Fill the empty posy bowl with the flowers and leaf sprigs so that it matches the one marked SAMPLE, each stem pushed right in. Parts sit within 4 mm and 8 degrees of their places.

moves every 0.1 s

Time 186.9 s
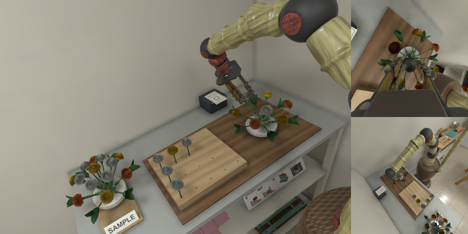C536 R551645461547588495577456453044e567543379

R505507497
R504504498
hold
hold
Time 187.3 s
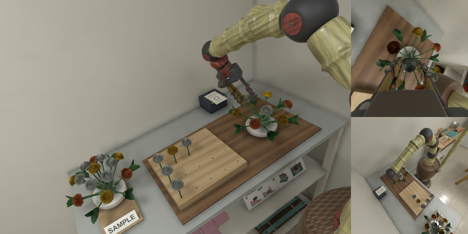C536 R552647461547588495577456453044e567543379

R502500499500500500511
hold
hold
hold
R501498499
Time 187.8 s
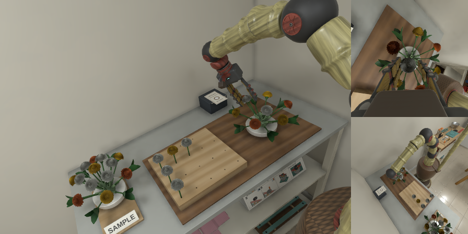C536 R552647461547588495577456453052e567543379

hold
R499495499
R497491500
R493485499
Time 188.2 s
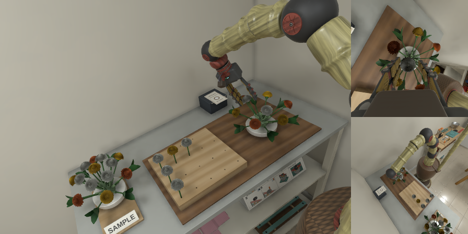C536 R552646461547588495577456453055e567543379

R488480498
R479479493501500501500
R470485484501499501500
R462492477501498503500
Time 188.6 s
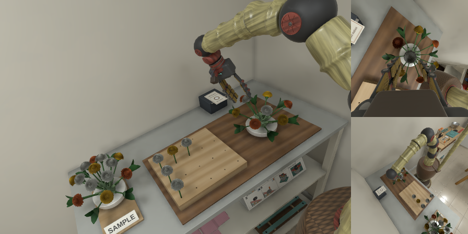C536 R543639458547588496577457453055e564542376

R456498472501497505500
R454501470502497506500
R454503468502496507500
R454502468502496508500
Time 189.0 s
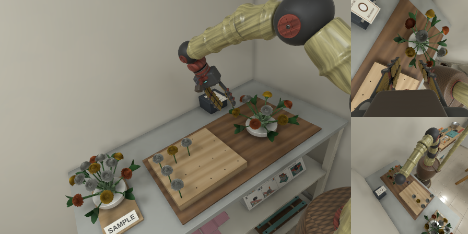C536 R523640447541591501582464456055e559540369

R454501469502496509500
R453502469502496509500
R453502470503496509500
R453502469503495508500
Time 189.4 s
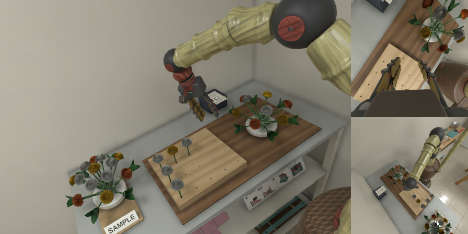C536 R503641435530595507588475460055e555538362

R454501469503495508500
R453502469503495508500
R453502469503496509500
R453502469503496508500
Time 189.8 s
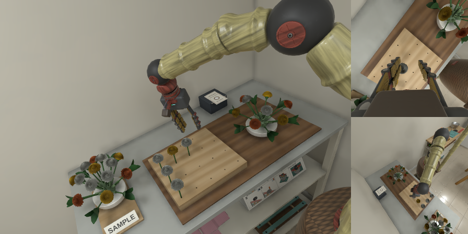C536 R483643423520597514593486465055e551538355

R454501470503495508500
R454502470503495508500
R454503470502496507500
R457504471502497505500
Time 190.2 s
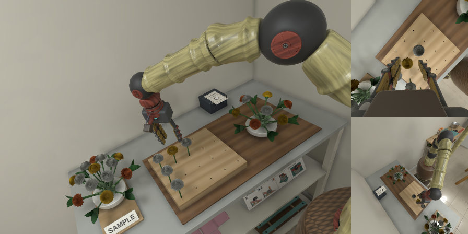C536 R463644411510598519595496470055e544540350

R462505475
R472505481501499503500
R483504488500500502500
R493502494
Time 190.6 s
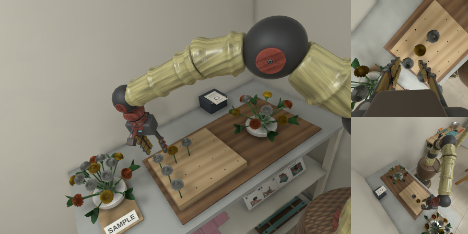C536 R450647403507598521596499472055e537543348

R498500497
hold
R501498499
hold
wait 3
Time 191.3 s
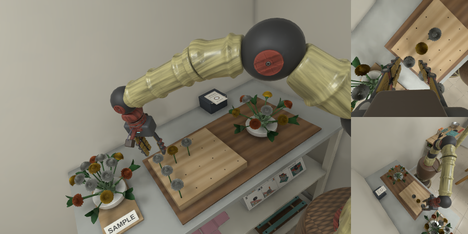C536 R449647402506598520596500472055e537544348

hold
R502504500
R502511500
R501520500
R501524500
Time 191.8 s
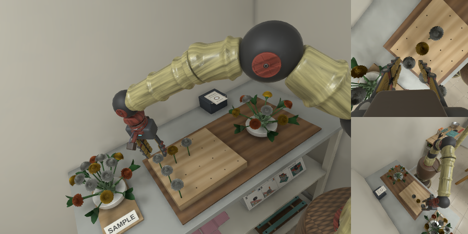C536 R449652403506598520596500472055e535545349

R501521499
R501513499
R501504499
R502500499
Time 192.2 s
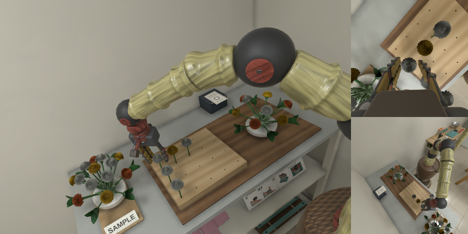C536 R449659403506598520596500472055e534548350

hold
R501498499500500501479
hold
hold
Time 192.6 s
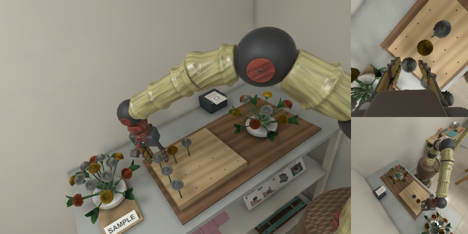C536 R449659403506598520596500472055e534547349

hold
hold
hold
hold
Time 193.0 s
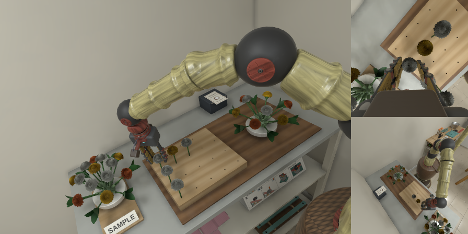C536 R449659403506598520596500472044e534547349

hold
R502497499
R502493499
R501488499
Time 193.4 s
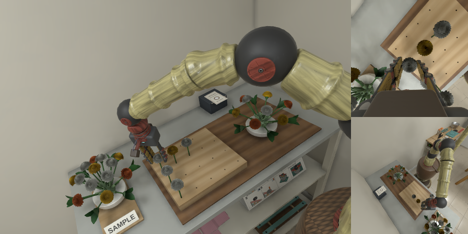C536 R449659403505598520596501472043e534547349

R501479499
R501472499
R501463499
R502456500
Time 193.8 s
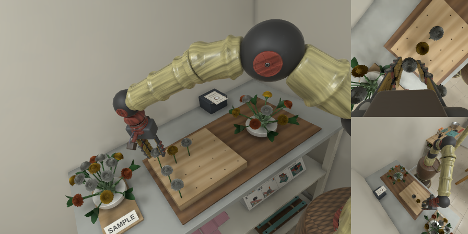C536 R449648403505598520596501472043e537544348

R502450500
R502450499500500499500
R501455499
R501464499
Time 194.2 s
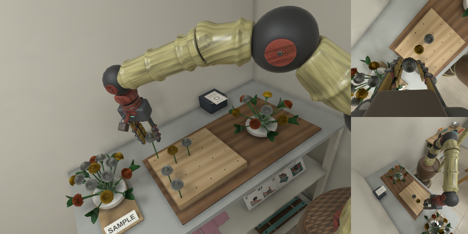C536 R449629403506598520596500472043e541540346

R501475499
R501483499
hold
hold
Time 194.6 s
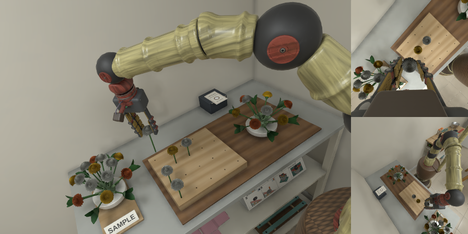C536 R449621403506598520596500472043e541539346

R502499499
hold
hold
hold
R507498502
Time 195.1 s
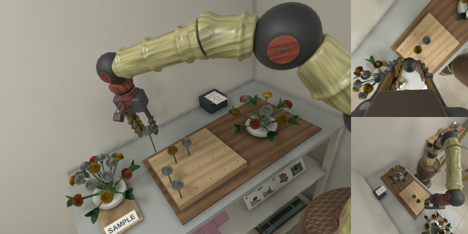C536 R449622403506598520596500472043e541539346

R514499505
R526499510500499500500
R537499514501499499500
R548499519502498496500
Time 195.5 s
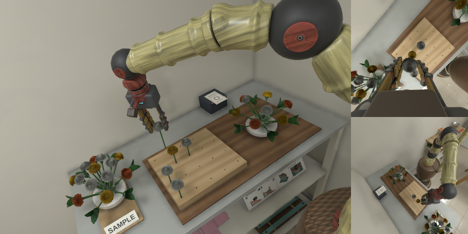C536 R461622407507598521596499473043e548535346

R553500521503496494500
R556501523504495492500
R556501523505495491500
R557502522505495490500
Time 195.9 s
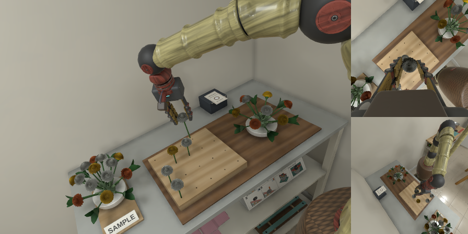C536 R481623415514596526597492479043e559530344

R557501522505494490500
R557502522504494490500
R557502522504495490500
R557503523504495490500
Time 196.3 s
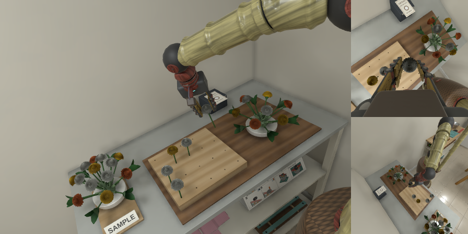C536 R507625425525591533597478487043e569527342

R557503523504495490500
R556504523504495490500
R556505522504495490500
R555509522503496492500
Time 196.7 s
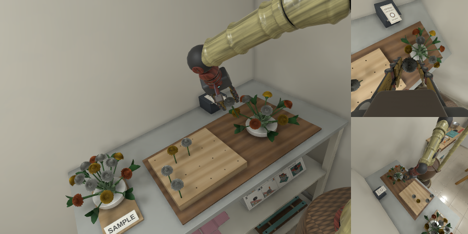C536 R530628434534586539594466493043e576525341

R553512522502497494500
R545518519502499496500
R534522515
R520519510501500499500
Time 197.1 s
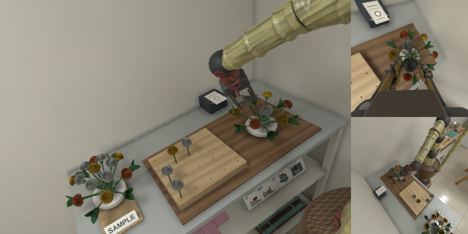C536 R546635441537584541593463494043e581526342

R511513505
R505505502
hold
hold
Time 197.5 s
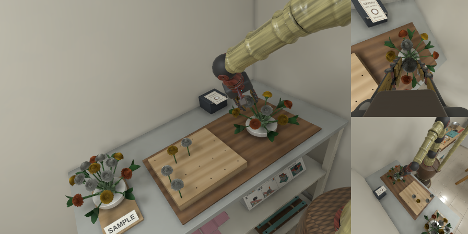C536 R549639442537583541592462494043e580526343

hold
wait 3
R501501501
R502503502
R503505503
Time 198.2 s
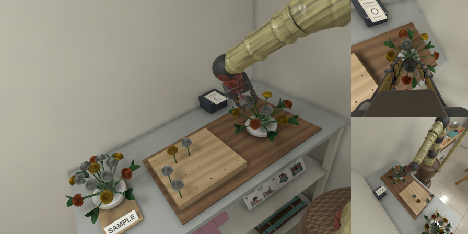C536 R549640443537584541592462494043e580527344

R504505502
R504504501
R503503500
R502502500
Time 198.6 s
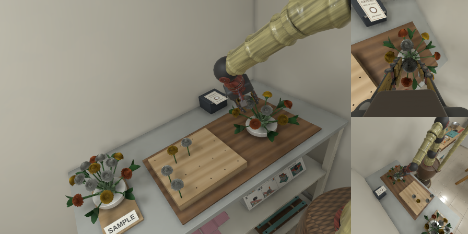C536 R550642444537584541592462494043e579527345

hold
hold
hold
R503500500
R504503501
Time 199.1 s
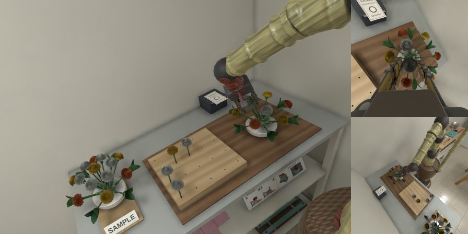C536 R550643444537583541592462494043e579528346

R505507501
R505508501
R504507501
R504504501
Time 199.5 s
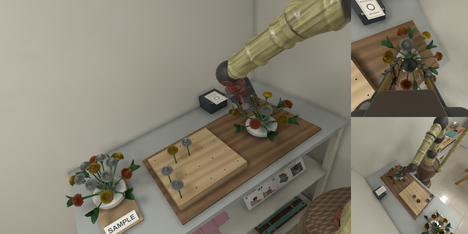C536 R551646445537583541592462494043e579528347

R503502500
R502500499
hold
hold
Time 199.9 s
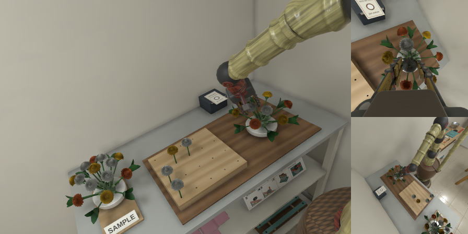C536 R552647445537583541592462494043e579529347

R502500500500500500512
hold
hold
hold
hold
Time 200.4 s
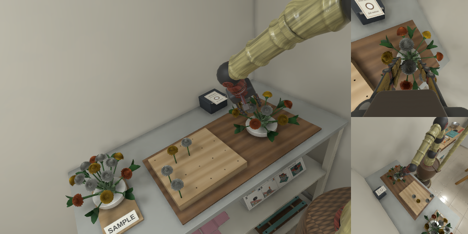C536 R552647445537583541592462494054e579529348

hold
R499495497
R498491495
R494485491
